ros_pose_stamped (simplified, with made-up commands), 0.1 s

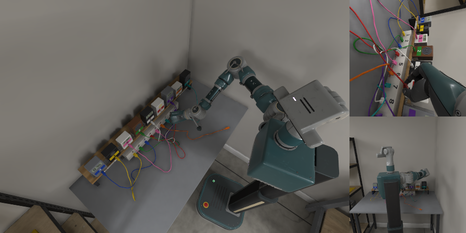R 567 -165 139, 54 -40 -74, 60 80 1, 0, tips 13 35 124, 17 56 126, 7 45 63, -10 42 56, -22 42 51. Base. Camera 291 403 1119, 23 -50 -83, -91 -42 0
pose: {position: {x: 0.5671, y: -0.1649, z: 0.1393}, orientation: {x: 0.297, y: 0.884, z: -0.110, w: 0.343}}
gripper: {position: 0.0005}
thumb: {thumb_x: 0.0131, thumb_y: 0.0351, thumb_z: 0.1238}
index: {index_x: 0.0170, index_y: 0.0565, index_z: 0.1259}
middle: {middle_x: 0.0065, middle_y: 0.0446, middle_z: 0.0633}
ring: {ring_x: -0.0098, ring_y: 0.0422, ring_z: 0.0559}
little: {little_x: -0.0219, little_y: 0.0416, little_z: 0.0506}
base: {forward: 0.0000, left: 0.0000, turn_left: 0.000}

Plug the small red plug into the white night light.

pose: {position: {x: 0.5970, y: -0.1616, z: 0.1401}, orientation: {x: 0.190, y: 0.903, z: -0.071, w: 0.379}}
gripper: {position: 0.0003}
thumb: {thumb_x: 0.0173, thumb_y: 0.0571, thumb_z: 0.1152}
index: {index_x: 0.0199, index_y: 0.0333, index_z: 0.1155}
middle: {middle_x: 0.0065, middle_y: 0.0446, middle_z: 0.0632}
ring: {ring_x: -0.0099, ring_y: 0.0424, ring_z: 0.0558}
little: {little_x: -0.0215, little_y: 0.0416, little_z: 0.0505}
base: {forward: 0.0001, left: -0.0001, turn_left: 0.000}
